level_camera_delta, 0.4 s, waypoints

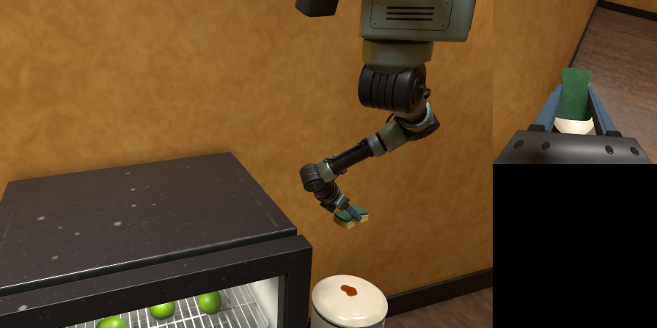R 319 647 1108, 60 70 40, 56 0 -83, 45. Camera 1330, 0 40 92, 100 1 0

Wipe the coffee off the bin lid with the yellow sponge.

R518550488500521501498
